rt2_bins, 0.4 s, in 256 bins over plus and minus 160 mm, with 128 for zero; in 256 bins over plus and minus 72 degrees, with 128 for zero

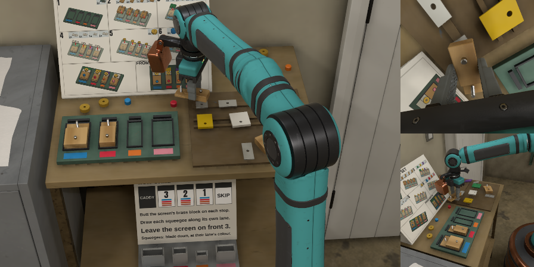R 697 0 63, 0 -1 -100, -77 64 -1, 31. Camera -591 485 1211, 68 -26 -69, -37 -93 -1

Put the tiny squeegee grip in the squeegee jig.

0 104 207 128 128 128 65 255
